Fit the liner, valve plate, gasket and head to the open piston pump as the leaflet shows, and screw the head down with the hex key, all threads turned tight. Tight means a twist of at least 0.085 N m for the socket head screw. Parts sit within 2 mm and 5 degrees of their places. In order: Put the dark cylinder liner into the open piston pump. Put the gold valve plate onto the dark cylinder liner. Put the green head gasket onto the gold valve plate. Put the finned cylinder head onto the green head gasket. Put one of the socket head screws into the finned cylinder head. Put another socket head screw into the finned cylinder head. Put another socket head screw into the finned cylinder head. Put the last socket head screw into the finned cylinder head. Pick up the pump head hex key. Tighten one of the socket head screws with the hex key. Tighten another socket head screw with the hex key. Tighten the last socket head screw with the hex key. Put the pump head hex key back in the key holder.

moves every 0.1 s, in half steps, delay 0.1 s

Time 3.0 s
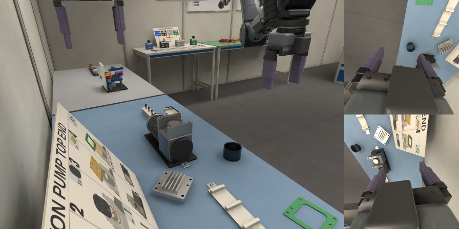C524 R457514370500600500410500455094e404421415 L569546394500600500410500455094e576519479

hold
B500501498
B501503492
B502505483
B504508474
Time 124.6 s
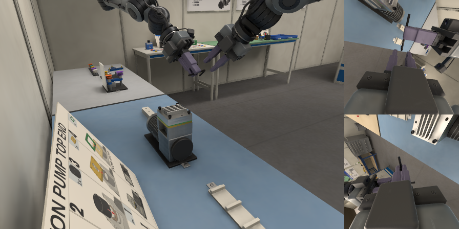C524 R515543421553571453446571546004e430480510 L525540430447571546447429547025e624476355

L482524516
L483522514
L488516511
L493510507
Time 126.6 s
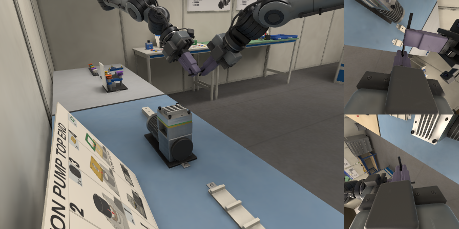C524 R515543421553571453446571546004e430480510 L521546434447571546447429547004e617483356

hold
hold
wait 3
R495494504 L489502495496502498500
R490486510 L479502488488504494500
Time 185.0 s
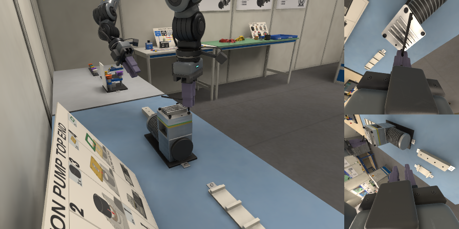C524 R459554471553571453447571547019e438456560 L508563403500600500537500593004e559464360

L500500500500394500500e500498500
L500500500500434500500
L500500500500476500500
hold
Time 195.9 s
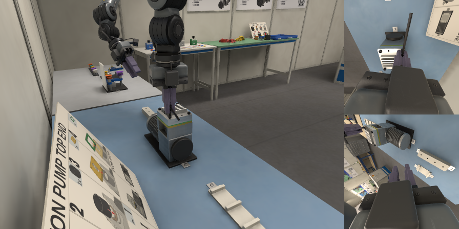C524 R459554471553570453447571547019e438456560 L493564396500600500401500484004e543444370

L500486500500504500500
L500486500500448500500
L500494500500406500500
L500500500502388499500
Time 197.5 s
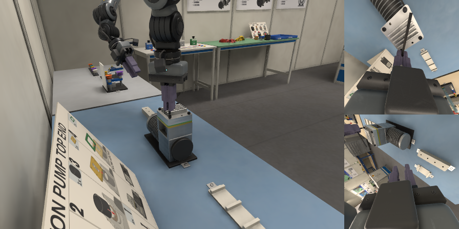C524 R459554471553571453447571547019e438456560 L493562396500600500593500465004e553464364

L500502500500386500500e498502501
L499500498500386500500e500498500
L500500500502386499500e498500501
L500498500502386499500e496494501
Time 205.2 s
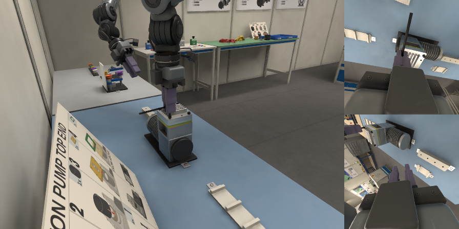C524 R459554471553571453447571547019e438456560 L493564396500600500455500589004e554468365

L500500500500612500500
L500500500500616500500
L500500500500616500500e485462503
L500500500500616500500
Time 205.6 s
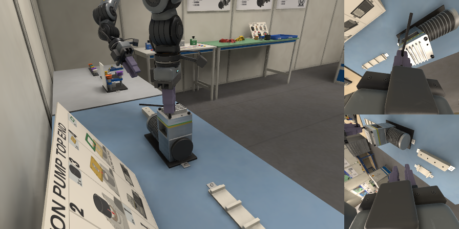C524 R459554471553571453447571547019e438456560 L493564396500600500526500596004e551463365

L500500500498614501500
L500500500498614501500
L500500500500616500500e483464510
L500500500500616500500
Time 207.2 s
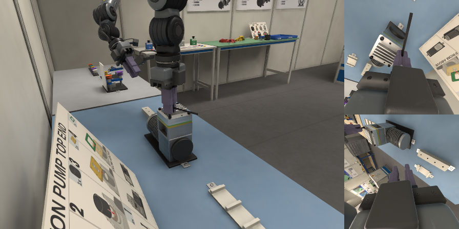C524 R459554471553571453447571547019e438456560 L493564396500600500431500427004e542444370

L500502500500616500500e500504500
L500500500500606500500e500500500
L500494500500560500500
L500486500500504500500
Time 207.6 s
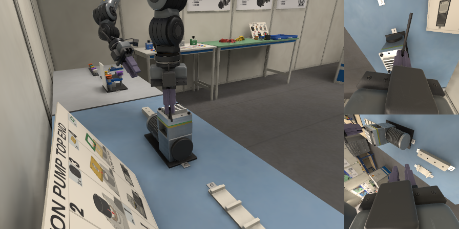C524 R459555471553571453447571547019e438456560 L493564396500600500400500499004e542444371

L500486500500448500500
L500494500500406500500
L500500500500388500500
L500500500500386500500
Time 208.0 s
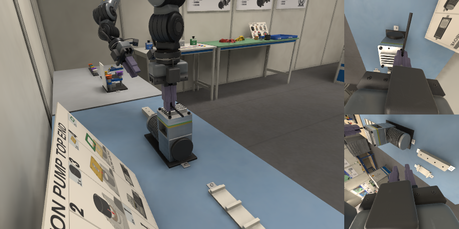C524 R459554471553571453447571547019e438456560 L493562396500600500412500453004e545446368

L500500500500386500500
L500502500500386500500
L499502498500386500500
L500500500500386500500
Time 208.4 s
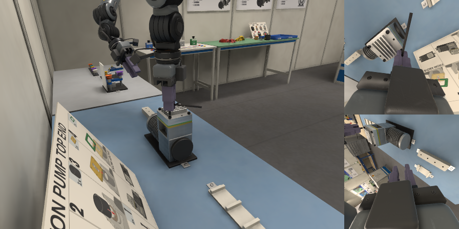C524 R459554471553571453447571547019e438456560 L493562396500600500479500402004e549454365

L500500500500386500500e506520498
L500500500500386500500
L498500501500386500500
L502502499500386500500e507526500
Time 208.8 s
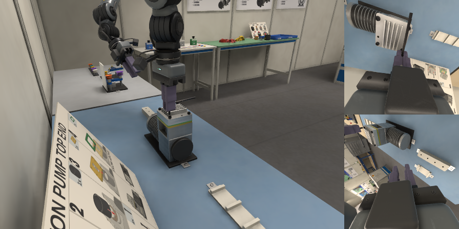C524 R459554471553571453447571547019e438456560 L493562396499600500562500421004e551460364

L502500499500386500500
L500500500502386499500e507518500
L500500500502386499500e503510500
L498500501500388500500e494494502
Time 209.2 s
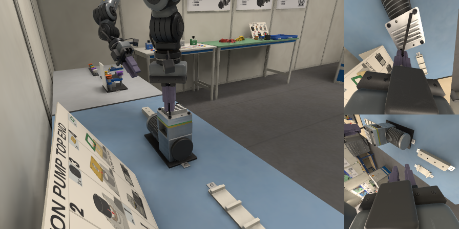C524 R459554471553571453447571547019e438456560 L493562396500600500600500497004e553465364

L500500500500388500500
L500500500500386500500e498500501
L502502499502384499500e498500501
L500498500500386500500e496492501
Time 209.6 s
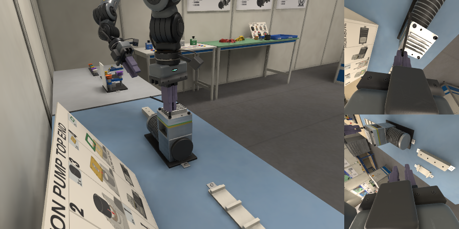C524 R459554471553571453447571547019e438456560 L493562395500600500567500574004e553466364

L500500500500386500500
L498500501500386500500e498500501
L501502502502386499500
L500498500500394500500
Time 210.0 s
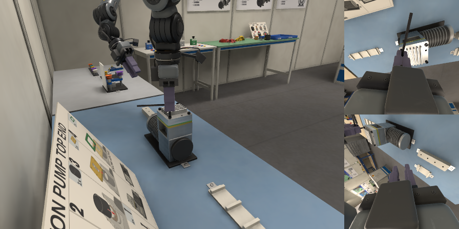C524 R459554471553571453447571547019e438456560 L493562396500600500487500599004e553466364

L502500499500434500500
L500500500500478500500
L500500500500496500500
hold
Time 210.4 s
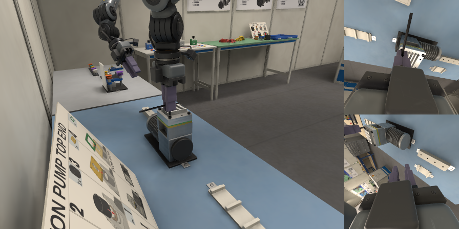C524 R459554471553571453447571547019e438456560 L493562396500600500449500586004e554469364

hold
L500502500
L500506500
L500510500e498500501
L500510500500508500500e494494502
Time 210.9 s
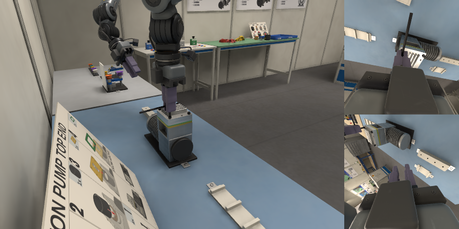C524 R459554471553571453447571547019e438456560 L493563396500600500449500586004e554469364

L500506500500550500500
L500502500500594500500
L500500500500612500500
L500500500500614500500e487468502
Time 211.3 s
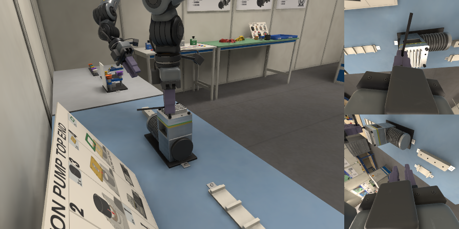C524 R459554471553571453447571547019e438456560 L493564396500600500494500600004e553467364

L500502500500614500500
L500502500498614501500
L500502500498616501500e485466506
L500502500500616500500
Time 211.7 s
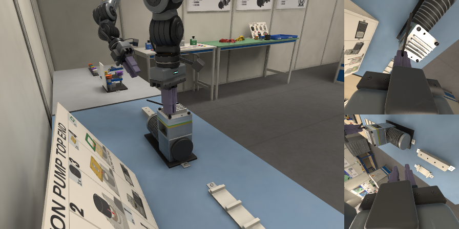C524 R459554471553570453447571547019e438456560 L493564396500600500573500569004e550460365

L500502500500614500500e478462511
L500502500498616501500
L500502500498616501500
L500502500500614500500
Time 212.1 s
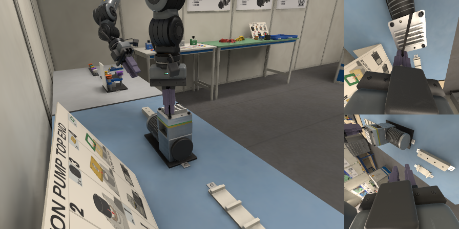C524 R459554471553571453447571547019e438457560 L493564396500600500599500487004e546452367

L500502500500616500500e478460518
L500502500498616501500e483468514
L500502500498614501500e493492507
L500502500500614500500e498498501
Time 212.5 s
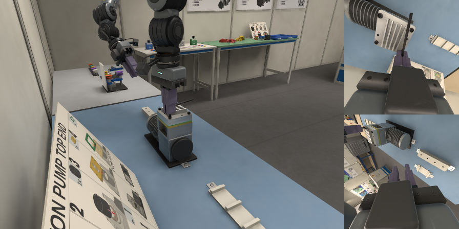C524 R459554471553570453447571547019e438456560 L493564396500600500553500415004e542444370

L500502500500616500500e502502496
L500502500500616500500e500504500
L500502500500614500500e498498501
L500502500500616500500e498498501
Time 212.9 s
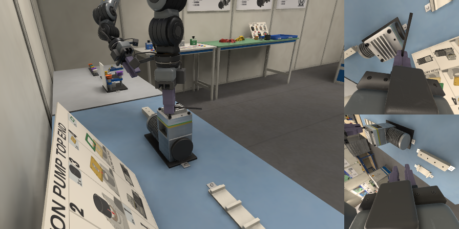C524 R459554471553571453447571547019e438456560 L493564396500600500469500405004e542444371

L500502500500616500500e500504500
L500502500500614500500e504506495
L500502500500614500500e498496501
L500500500500606500500
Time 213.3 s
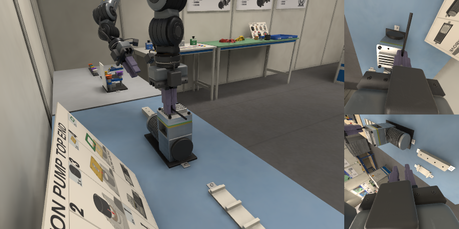C524 R459554471553571453447571547019e438456560 L493564396500600500407500464004e542444371

L500494500500562500500e495484506
L500488500500506500500e509502491
L500488500500448500500e522528476
L500494500500404500500e522536476
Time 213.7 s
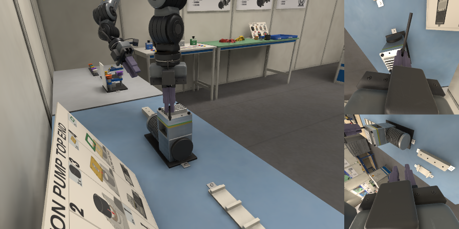C524 R459554471553571453447571547019e438456560 L493563396500600500400500492004e542442371

L500498500500388500500
L498500501500386500500
L499500498500386500500
L499500498500386500500
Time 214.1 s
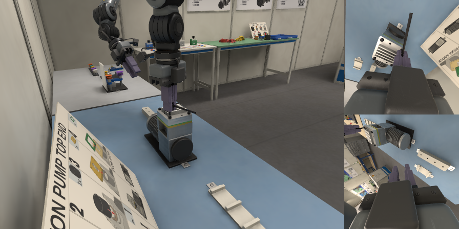C524 R459554471553571453447571547019e438456560 L493562396500600500440500420004e547450367

L500500500500386500500
L501502502499386498500
L500502500499386498500e504522499
L500500500500386500500
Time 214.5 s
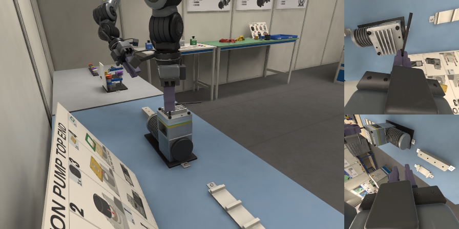C524 R459554471553571453447571547019e438456560 L493562396500600500522500403004e550459365

L500498500500386500500
L500500500500386500500
L500502500500386500500e510526500
L500502500500388500500e501506502
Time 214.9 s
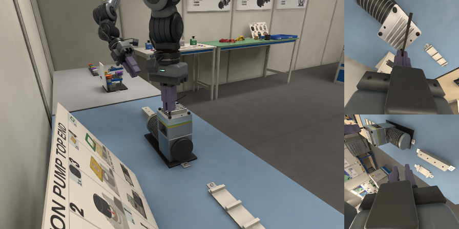C524 R459554471553571453447571547019e438456560 L493562396500600500589500454004e553465364

L500500500500386500500e498500501
L500498500500386500500e497494500
L500500500500386500500
L500500500500386500500e498502501
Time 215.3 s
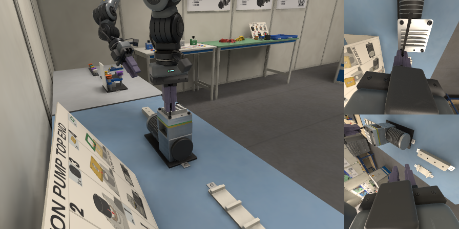C524 R459554471553571453447571547019e438456560 L493562395500600500592500538004e553465364

L501502502502386499500e496492501
L499500498500386500500e498496501
L500500500500386500500e503506500
L500500500500386500500e498502501
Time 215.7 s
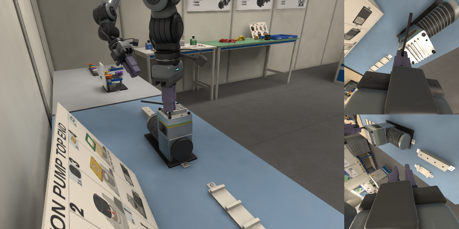C524 R459554471553570453447571547019e438456560 L493562395500600500530500595004e553465364

L500500500500384500500
L500498500500394500500e500500500
L501500502502434499500
L498500501
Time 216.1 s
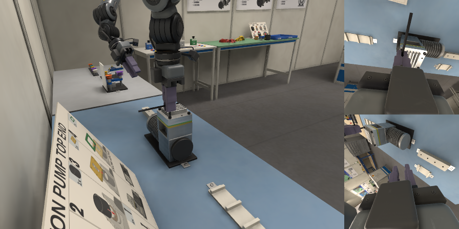C524 R459554471553571453447571547019e438456560 L493562396500600500453500588004e553466364

L502502499500496500500
L502500499
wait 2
L498502501
L498504501
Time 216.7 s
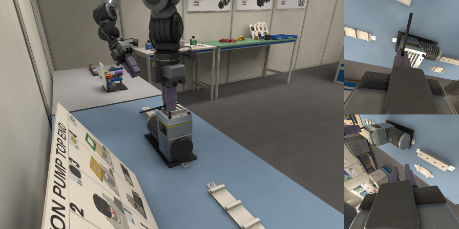C524 R459554471553571453447571547019e438456560 L493563396500600500449500586004e553466364

L500508500
L500512500
hold
hold
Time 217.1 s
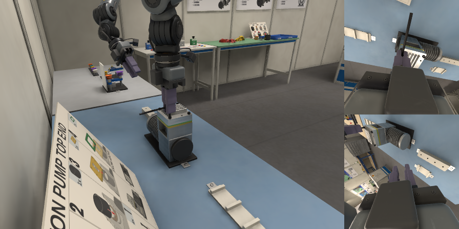C524 R459554471553571453447571547019e438456560 L493564396500600500449500586004e553467365

L500502500
hold
L500502500500508500500
L500500500500546500500e494482499
L500500500501586502500
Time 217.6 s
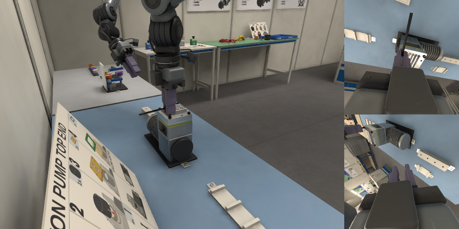C524 R459554471553571453447571547019e438456560 L493564396500600500455500589004e553467365

L500500500501604502500
L500500500498606501500e484468504
L500500500498606501500
L500500500500608500500
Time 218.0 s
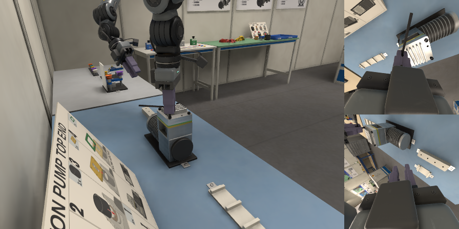C524 R459554471553571453447571547019e438456560 L493564396500600500531500595004e551461365

L500500500500608500500e480466510
L500500500498606501500
L500500500498608501500
L500500500500608500500
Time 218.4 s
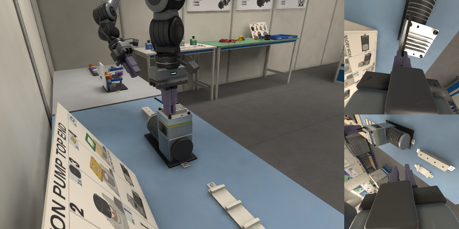C524 R459554471553571453447571547019e438456560 L493564396500600500586500552004e547454366

L500500500500606500500e481464514
L500500500498606501500
L500500500498608501500e490482510
L500500500500606500500e493490507
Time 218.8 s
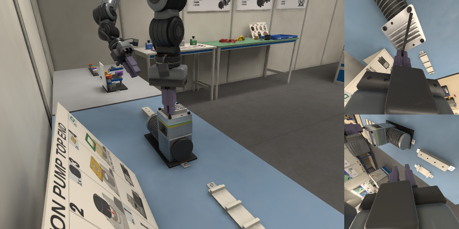C524 R459554471553571453447571547019e438456560 L493564396500600500593500463004e544446369

L500500500500606500500e497494502
L500500500500608500500e500502500
L498500501500608500500e498500501
L500500500500606500500e498498501
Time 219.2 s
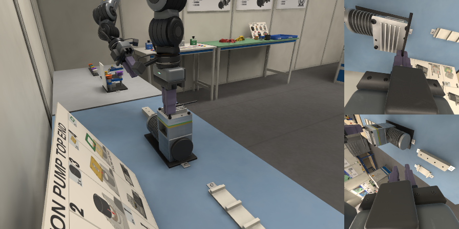C524 R459555471553571453447571547019e438456560 L493564396500600500536500407004e543445370

L498500501500606500500e500502497
L500500500500608500500e504506495
L500500500501608502500e502498499
L500500500500606500500e500498497
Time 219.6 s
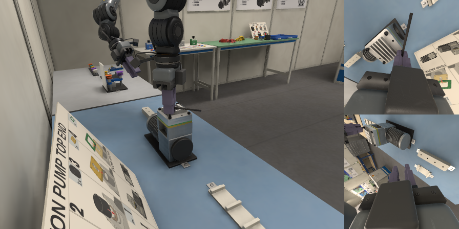C524 R459554471553571453447571547019e438456560 L493564396500600500456500410004e543446370

L498500501500606500500e500502497
L498500501500600500500e498500501
L500500500500564500500
hold
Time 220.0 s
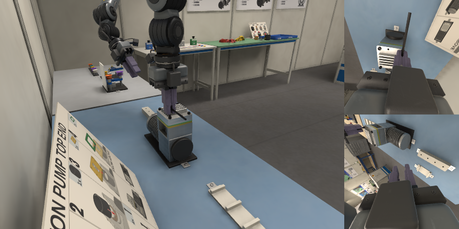C524 R459554471553570453447571547019e438456560 L493564396500600500407500463004e543446370

hold
hold
L500500500502488499500
L500500500502474499500
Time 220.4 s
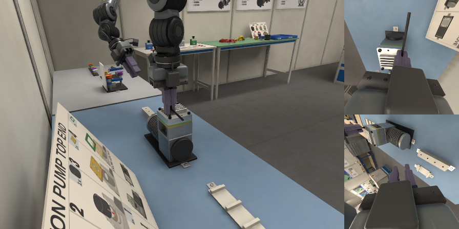C524 R459554471553571453447571547019e438456560 L493564396500600500406500465004e543445370

L500496500500478500500
L500488500498490501500
L500474500500492500500
L500466500500484500500
